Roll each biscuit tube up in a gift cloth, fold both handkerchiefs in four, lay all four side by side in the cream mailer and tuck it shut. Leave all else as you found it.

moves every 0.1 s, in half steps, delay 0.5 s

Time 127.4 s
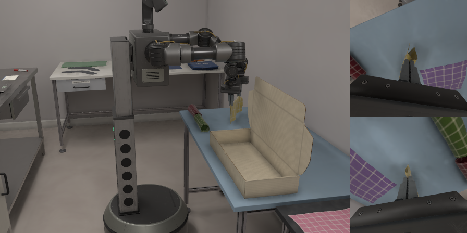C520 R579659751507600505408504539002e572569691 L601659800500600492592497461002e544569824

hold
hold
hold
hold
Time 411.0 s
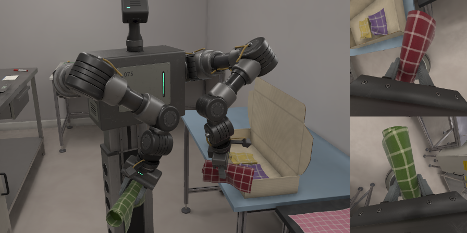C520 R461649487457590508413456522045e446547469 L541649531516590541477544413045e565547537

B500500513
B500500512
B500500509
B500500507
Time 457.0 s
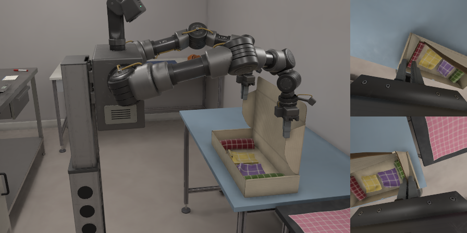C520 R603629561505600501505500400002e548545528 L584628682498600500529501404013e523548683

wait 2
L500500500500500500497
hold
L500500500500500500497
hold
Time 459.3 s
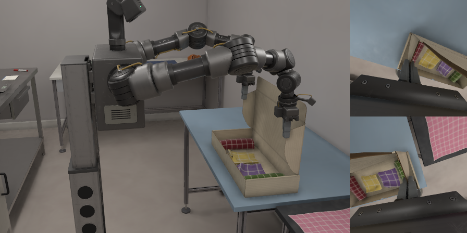C520 R603629561506600501505500400002e548545528 L584628682498600500529500404002e523548683

hold
L498502501501500497500
L494502501
L492504501500500496500
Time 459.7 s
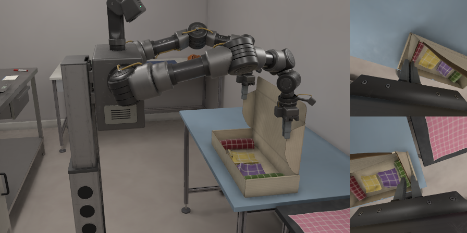C520 R603629561506600501505500400014e548545528 L584628682498600500529500404002e523548683

L491504500499500494500
L490504498501500493500
L490504498501500493500
L493504499
L493502499500500496500
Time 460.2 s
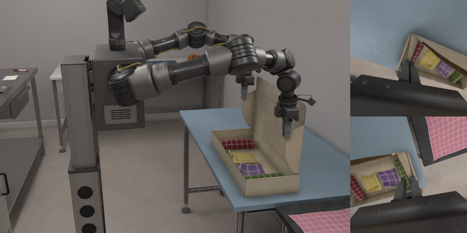C520 R603629561506600501505500400014e548545528 L584628682500600500529500404002e522547687

hold
hold
hold
R498500501502500499497
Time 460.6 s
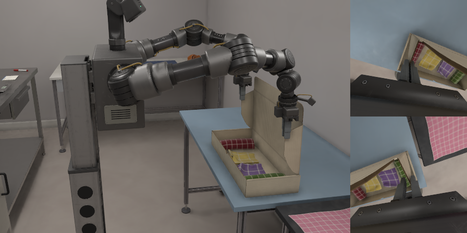C520 R603629561506600501505500400014e548546528 L582629682504600501529500404002e519545693

hold
R500500500500500500500
R500498500500500500497
hold
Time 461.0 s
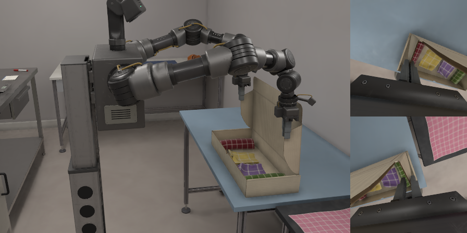C520 R603629561506600501505500400014e548545528 L581629682506600501529499404002e518545695

R500500500500500500497
R500500500
hold
hold
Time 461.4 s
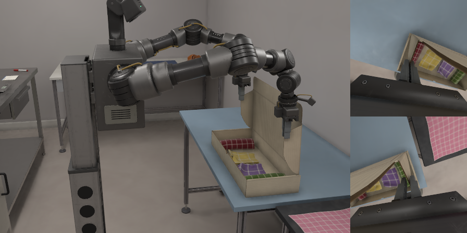C520 R603629561506600501505501400005e548545527 L581629682506600501529499404002e518545695

hold
R500500500500500500507
hold
R495502498501500497500 L496502500501498497500
R490506498500500496500 L490506498501498493500
R485508496500500491500 L486508497502500490500
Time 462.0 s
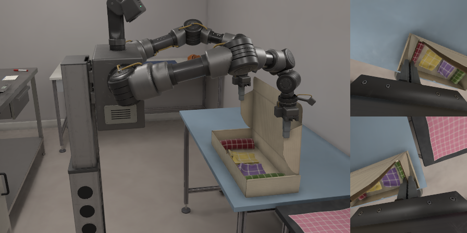C520 R603629561506600501506501400002e548545527 L581629682506600501529499404002e518545695

R483510496502500488500 L481510497502500488500
R481512495503500488500 L481512497502500488500
R481512495503502488500 L481512495502500488500
R481514495503502488500 L481514495502500488500
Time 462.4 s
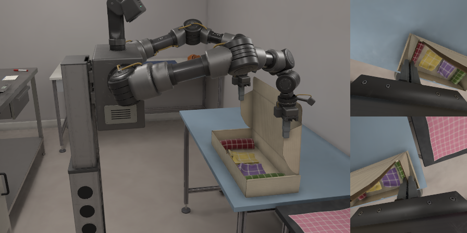C520 R602629561507600501506501400002e548545526 L581629682507600501529499404002e518545696

R481514497503500488500 L481514495503500486500
R481514495503500488500 L481514497503500488500
R481514497503500488500 L481514497502500488500
R481516497502500488500 L481514497502500488500
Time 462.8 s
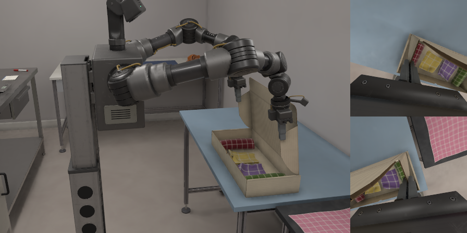C520 R599631560516599502506502400002e547545518 L577631681516599503529498404002e514544704

R481516497502500488500 L481516497502500488500
R483516496503500488500 L483516496502500488500
R483516496503500488500 L483516496502500488500
R483516496503500488500 L483516496502500488500
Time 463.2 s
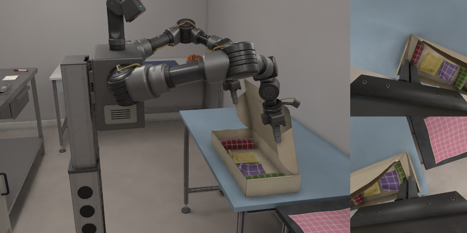C520 R595633560526596504506503400002e545546510 L573634681526596505529497404002e510545711

R483518496503502488500 L483516496502500488500
R485518496502502488500 L483518496503500488500
R485518496502500488500e498508490 L485518496503500488500e497508508
R486520497502500488500e499508492 L486518497502500488500e497508508
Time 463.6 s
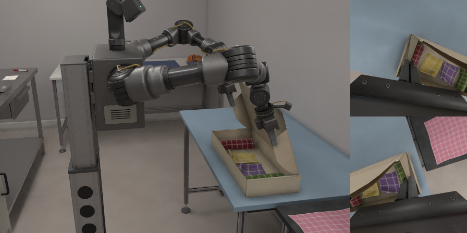C520 R591636559535593506507504400002e544548504 L570636680535593506528496404002e507547716

R486520497503500488500 L486518497502500488500
R486520497503500488500 L486518497502500488500
R486520497502500490500 L488518497502500488500
R486522497502500490500 L488520497502500488500
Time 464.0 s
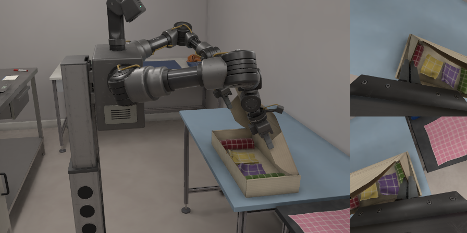C520 R588639559544589507507505400002e544550501 L567640679544589508528495404002e506549719

R486522497502500490500 L486522497502500488500
R486524497502500490500 L486522497502500490500
R488524497501500493500 L486522497501500493500
R488522497502500495500 L488520497500500496500
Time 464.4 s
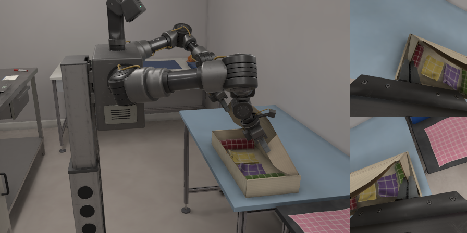C520 R585643558554584509508506400002e543553498 L564644679554584509527493404002e505553721

R492518497501500497500 L490514498500500496500
L495508498
R499506498500502500500
R500504500
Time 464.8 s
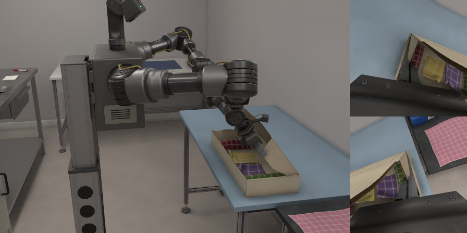C520 R583647558560580510508507401002e544557498 L561647678560580510526493404002e505556721

hold
hold
hold
hold
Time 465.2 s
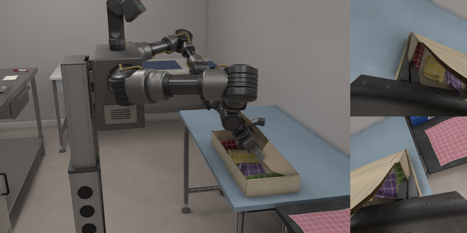C520 R581649557562578511508507401002e544560497 L559650678562578510526492404002e505559722

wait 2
R497508499500500500500 L499504498500498500500
R495514498501500497500 L497510497501498497500
R492522497502500495500 L492518497502500495500
R490528498501500493500 L490524498503500492500
R490530498501500493500 L490526498503500492500
R490530498501500493500 L490528498501500493500
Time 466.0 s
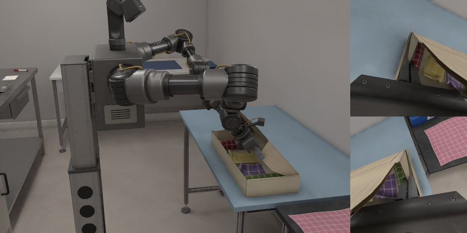C520 R581649557562578511508507401002e544560497 L559650678562578510526492404002e505559722

R492530497501500493500 L490528498501500493500e492548512
R492530497501500493500 L491528500501500493500e489548514
R495526498500500496500e494540487 L493522499501500493500e491536508
R495520498500500496500e494538485 L496518500502498495500e499526503
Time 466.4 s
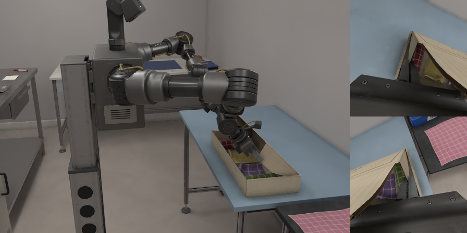C520 R579653557566574512508508401003e545566497 L558653678566574512526492404002e506565722

R497514497e495522489
R499508498e497510497
hold
hold
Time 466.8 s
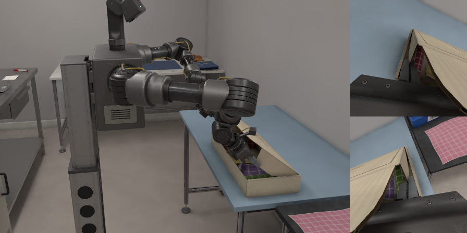C520 R577658557571569513509509401003e544573494 L556658677571570512525491404002e504573724

hold
R500510500500500500500 L500506500502500499500
R498516501501500497500 L499514498501500497500
R496524500500500496500 L497522499500500496500
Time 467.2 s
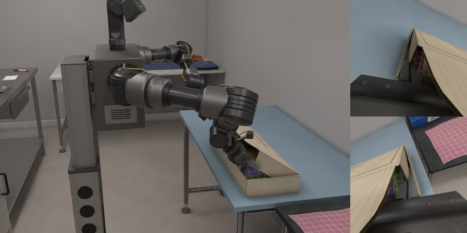C520 R577659557572568513510509401002e543576493 L556660677572568513526491404002e504575724

R497528499500500496500 L496524500501500493500
R497526499500500496500 L496524502502500495500
R499522498500500496500e489526485 L496518502502500495500e487520510
L498512501
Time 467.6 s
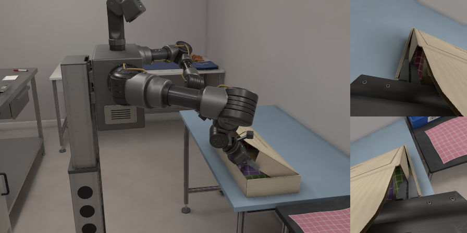C520 R577660557573568513510509401002e543576492 L556660677572568513525491404002e504576725

hold
hold
hold
R499506498499500503510
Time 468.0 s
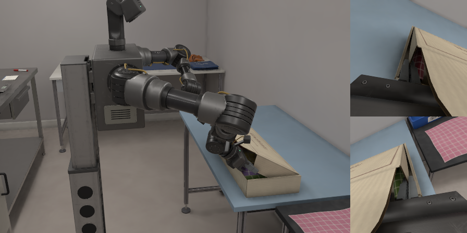C520 R576664557576564514510509401003e541581490 L555664677576564513525490404003e502581726

R499506498499500503513
R497504497
R497500497500502500504
R490498498
R483494496500500500500
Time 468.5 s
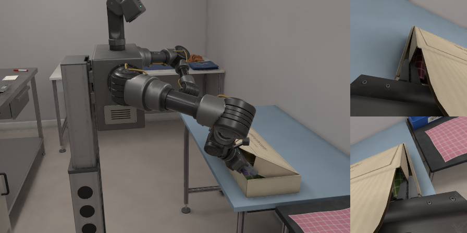C520 R576665557577563514510510401002e540583488 L555666677577563513525490404002e501582727

R475490493
R471488493
R473490494
R479492496
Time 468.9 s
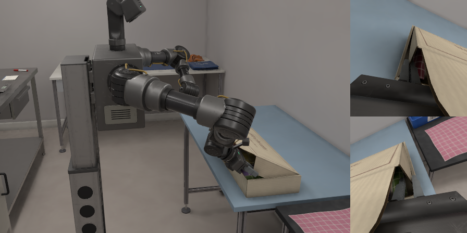C520 R575665556576563513510509401019e540584488 L555666677577563513525490404002e501582728

R489496496
hold
hold
hold
